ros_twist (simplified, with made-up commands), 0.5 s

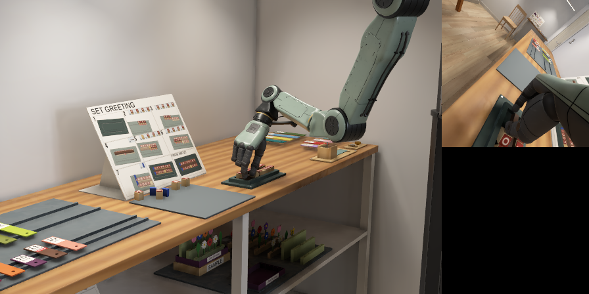R 438 -356 891, 12 -8 -99, 60 80 1, 11, tips 20 36 148, 21 78 150, 8 53 89, -13 49 80. Base. Camera 586 1801 1419, -3 -98 -20, -100 2 1

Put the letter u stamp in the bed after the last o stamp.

twist: {linear: {x: 0.000, y: 0.003, z: 0.009}, angular: {x: 0.00, y: 0.00, z: 0.00}}
gripper: {position: 0.013}
thumb: {thumb_x: -0.001, thumb_y: -0.002, thumb_z: 0.000}
index: {index_x: 0.000, index_y: 0.000, index_z: 0.000}
middle: {middle_x: 0.000, middle_y: 0.000, middle_z: 0.000}
ring: {ring_x: 0.000, ring_y: 0.000, ring_z: 0.000}
cmd_vel: {linear: {x: 0.000, y: 0.000}, angular: {z: 0.000}}
